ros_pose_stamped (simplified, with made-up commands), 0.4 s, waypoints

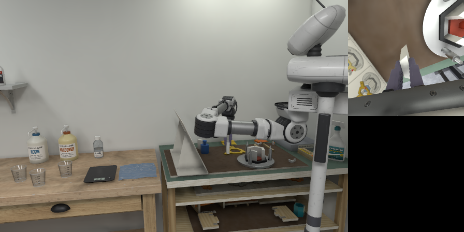R 569 -160 958, 0 1 -100, -90 -43 0, 14. Base. Camera 89 1214 1416, 50 -84 -21, -86 -51 -3
pose: {position: {x: 0.5694, y: -0.1597, z: 0.9582}, orientation: {x: -0.846, y: 0.533, z: 0.004, w: 0.002}}
gripper: {position: 0.0135}
base: {forward: 0.0000, left: 0.0000, turn_left: 0.000}

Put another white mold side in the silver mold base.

pose: {position: {x: 0.4696, y: -0.2069, z: 0.9982}, orientation: {x: -0.613, y: 0.790, z: 0.007, w: 0.001}}
gripper: {position: 0.0105}
base: {forward: 0.0001, left: 0.0000, turn_left: 0.000}
